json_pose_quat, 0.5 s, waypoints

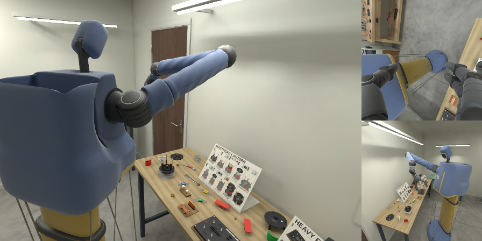R 445 7 1363, -41 35 -84, 74 -41 -53, 115, tips 0 -70 177, 15 68 178, -15 68 178. Base. Camera -682 -696 1780, 90 30 -32, 32 -95 3
{"arm": {"position": [0.445, 0.007, 1.363], "rotation": [0.263, -0.836, -0.473, 0.095], "gripper": 0.115, "thumb": [0.000, -0.070, 0.177], "index": [0.015, 0.068, 0.178], "middle": [-0.015, 0.068, 0.178]}, "base": [0.000, 0.000, 0.000]}

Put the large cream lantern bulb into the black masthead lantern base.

{"arm": {"position": [0.529, -0.102, 1.204], "rotation": [0.116, -0.925, -0.362, 0.017], "gripper": 0.116, "thumb": [0.000, -0.071, 0.177]}}
